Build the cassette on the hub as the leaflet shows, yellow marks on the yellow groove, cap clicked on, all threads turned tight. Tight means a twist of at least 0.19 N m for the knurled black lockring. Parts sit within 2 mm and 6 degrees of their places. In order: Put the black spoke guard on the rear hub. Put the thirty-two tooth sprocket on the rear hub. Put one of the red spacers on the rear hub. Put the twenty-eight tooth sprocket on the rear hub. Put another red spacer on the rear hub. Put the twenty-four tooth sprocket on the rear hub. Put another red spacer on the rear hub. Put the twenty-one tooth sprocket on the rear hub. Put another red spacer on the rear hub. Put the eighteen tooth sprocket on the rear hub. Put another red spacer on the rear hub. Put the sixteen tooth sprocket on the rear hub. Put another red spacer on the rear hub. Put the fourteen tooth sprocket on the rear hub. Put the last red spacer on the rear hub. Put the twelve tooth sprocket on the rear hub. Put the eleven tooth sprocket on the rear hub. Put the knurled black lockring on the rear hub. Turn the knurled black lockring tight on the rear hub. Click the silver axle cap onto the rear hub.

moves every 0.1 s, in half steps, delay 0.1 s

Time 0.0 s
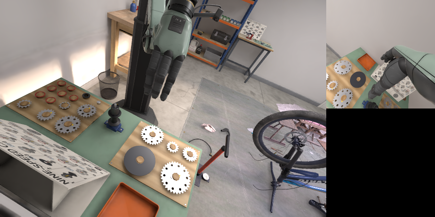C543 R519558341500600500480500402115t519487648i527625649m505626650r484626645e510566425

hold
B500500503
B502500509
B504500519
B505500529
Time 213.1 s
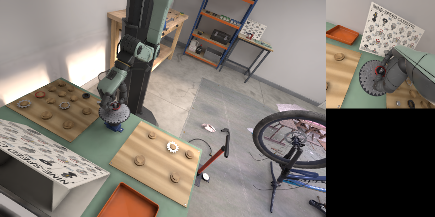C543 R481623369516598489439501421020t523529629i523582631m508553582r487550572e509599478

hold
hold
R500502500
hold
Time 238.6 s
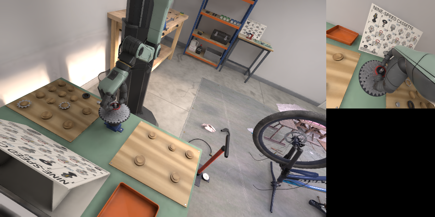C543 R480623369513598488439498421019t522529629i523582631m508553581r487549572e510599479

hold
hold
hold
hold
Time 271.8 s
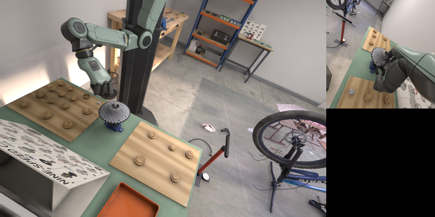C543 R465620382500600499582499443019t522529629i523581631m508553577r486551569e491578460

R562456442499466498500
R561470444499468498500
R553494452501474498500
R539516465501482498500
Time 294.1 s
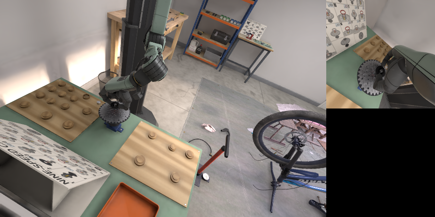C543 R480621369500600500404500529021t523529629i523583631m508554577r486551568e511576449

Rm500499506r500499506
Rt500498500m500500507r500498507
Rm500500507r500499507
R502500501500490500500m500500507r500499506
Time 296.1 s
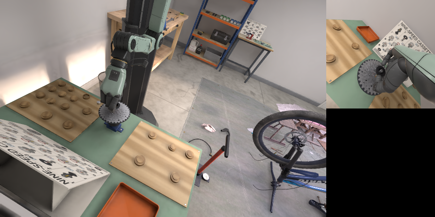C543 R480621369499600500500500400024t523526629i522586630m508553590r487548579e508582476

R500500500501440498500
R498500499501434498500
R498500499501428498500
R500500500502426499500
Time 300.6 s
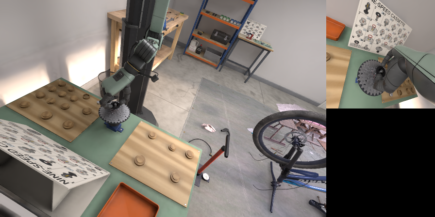C543 R480621368500600500419500441018t522530629i523581631m508553576r487552567e510582474

R501502502502574501500
R502502501502580499500
R502502501502586499500
R502500501502574501500
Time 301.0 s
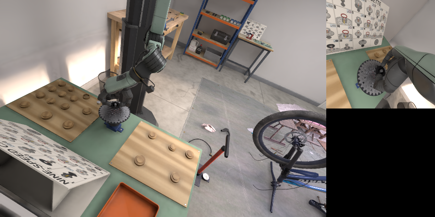C543 R480621369500600500400500503018t522531629i523581631m508553576r487552567e511578454

R502500501502540501500
hold
hold
Rt501505498i501493497m500501499
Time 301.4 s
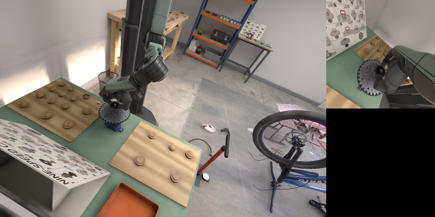C543 R480621369499600501404499529018t522531629i523581631m508553576r487552567e511576449

Rt500502499i500497499m500501500
Rt499500500i500501500m500499500
Rt500499500m500499501
Rt500498500i500501500
R500500500t500498500i500502500
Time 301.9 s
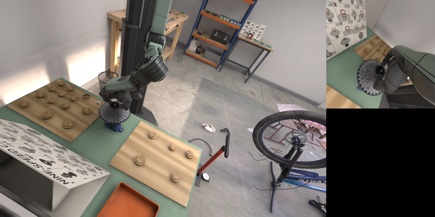C543 R481621369499600501404499529019t522530629i523582631m508553577r487552567e511576449

Rt500497500i500503500
Ri500504500m500500501r500499501
Rt500498500m500499506r500498506
Ri499501500m500499508
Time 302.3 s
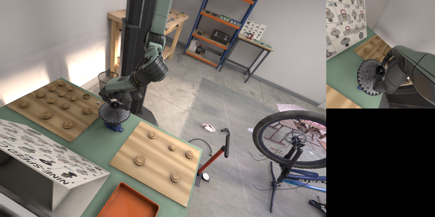C543 R480621369500600501404499529024t522527629i523586631m508553578r487550569e511576449

Rm500499509r500499507
R500500500500488500500m500500507r500499506
R500500500500474500500r500499506
R500502500500450500500
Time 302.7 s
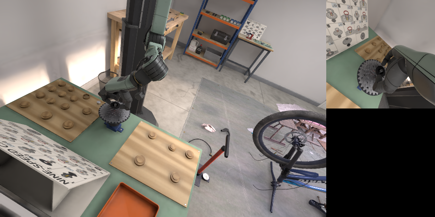C543 R480621369500600501402499519024t522526629i522586631m508552588r487549578e511577451

R500500500498426499500m500501501
R499500502498418499500
R499500502498420499500
R500500500498424499500
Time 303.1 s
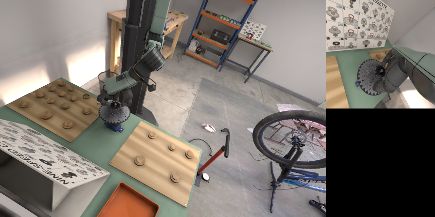C543 R480621369500600501405500469024t522526629i522586631m508553589r487548580e511581464

R500500500498430499500
R500500500498436499500
R500498500498438499500
R499498502498440499500
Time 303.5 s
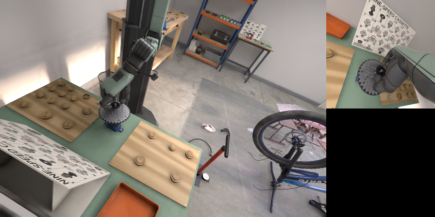C543 R481622369500600501434501425024t522526629i522586631m508553589r487548580e510582476

R499500502498442499500
R500502500498442499500
R499500498500444500500
R498498499501442498500
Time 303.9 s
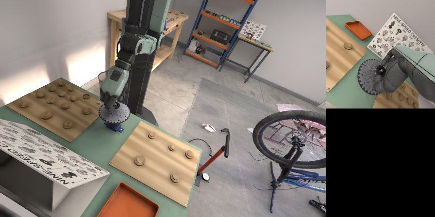C543 R481622369499600501473500404024t522526629i522586631m508553589r487548580e510582479

R500500500501440498500
R500502500501440498500
R498500499501438498500
R498500501501432498500
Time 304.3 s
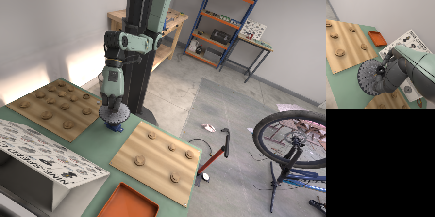C543 R481622369499600501519501402024t522526629i522586631m508553589r487548580e507582474

R500500500501428498500
R500500500502426499500
R500500500502420499500
R498500499502414499500
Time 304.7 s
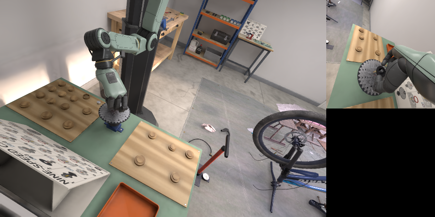C543 R481622369499600500569501427024t522526629i522586631m508553589r487548580e499580463

R498500499502412499500
R500498500502410499500
R502498501502434499500
R502498501502470501500
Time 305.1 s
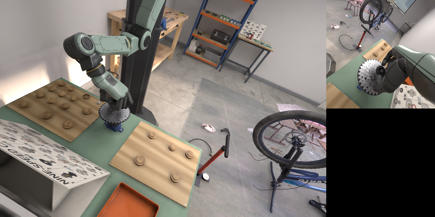C543 R480622369500600499599500488024t522526629i522586631m508553589r487548580e489572443

hold
hold
hold
hold
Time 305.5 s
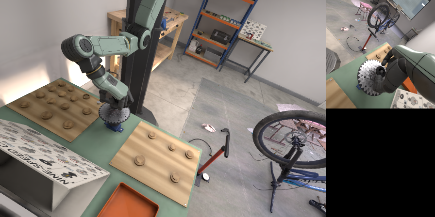C543 R481621369500600500600500492024t522526629i522586631m508553589r487548580e489571442

hold
R498502499
hold
R500500500
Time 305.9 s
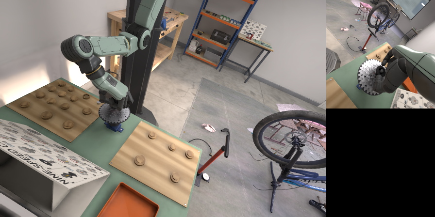C543 R480622369500600500600500492024t522526629i522586631m508553589r487548580e489571442

hold
hold
Rt500502500i500498500
Rt500505500i501495500
Ri501495500
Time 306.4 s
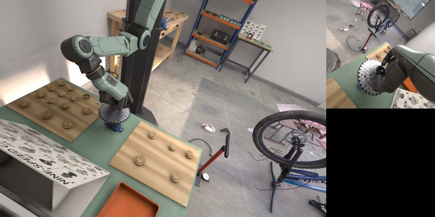C543 R480622369500600500600500492021t522528629i522584631m508553589r487548580e489571442

Rt500504500i501495500
Rt500500499i500498499
Rt500502498i500496498m500500498r500500498
Rt500504498i500495497m500500496r500500496
Rt500502499i500497499
R500500500500504500500t500503499i500496499m500500496r500500496
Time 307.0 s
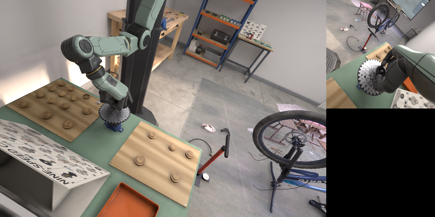C543 R480622369500600500600500492019t522529629i523582630m508553586r487548577e489571442

R500498500500516500500i501496499m500500496r500500497
R500498500500534500500m500500496r500500497
R500500500500562500500i501495499m500500496r500501497
R500500500500584500500t501503499m500500496r500501497
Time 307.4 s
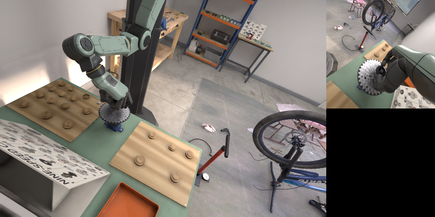C543 R480622369499600501596501472019t522529629i523582630m508553582r487549573e492574449

R500500500500590500500t501504499r500501497
R500500500498586499500t501505498i500494498m500501497r500501497
R499500502498582501500t501506498
R499500502499576502500i501493497m500501498r500501498
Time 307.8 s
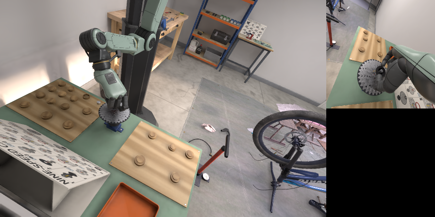C543 R480621369500600501558501419020t522529629i523582631m508554578r487550569e501580465

R500500500499572502500t501507497i501492497r500502499
R500500500498568501500
R499500502498562501500
R499500502499558502500
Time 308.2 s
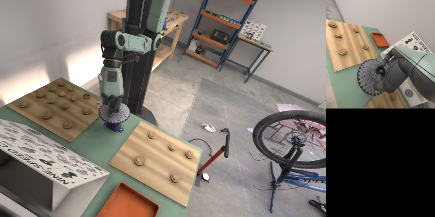C543 R480621369500600501514501401020t522529629i523582631m508554576r487552568e506582474

R500500500499558502500
R500500500500558500500
R502500501500556500500
R502500501499556502500
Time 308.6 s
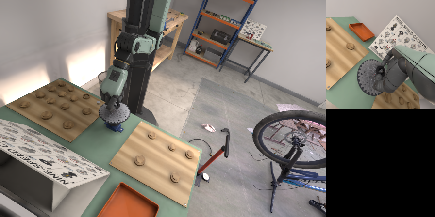C543 R480621369500600500469500405020t523529629i523582631m508554576r487552568e510582479

R502500501500558500500
R500500500500560500500
R500500500502562501500
R502500501502564501500
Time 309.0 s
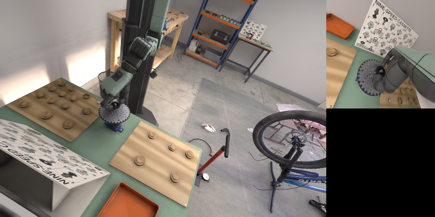C543 R480621369500600500431500428020t522529629i523582631m508554576r487552568e510582477

R502500501500570500500
R502500501500574500500
R502502501502578499500
R500502500502584499500
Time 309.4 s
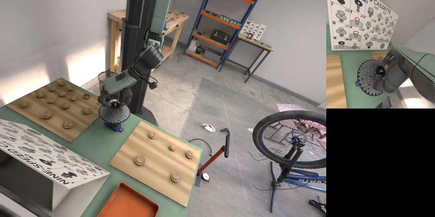C543 R480621369499600499402499480020t523529629i523582631m508554576r487552568e511580461

R500500500502584499500
R502500501502554501500
R502500501502520499500
hold
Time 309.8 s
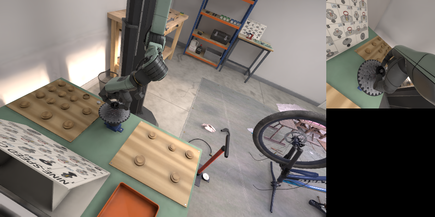C543 R480621369499600500404499529020t522530629i523582631m508554576r487552568e511576449

hold
Rt500504499i501496499
Rt499500500i500499500
Ri500501500
Rt500499500
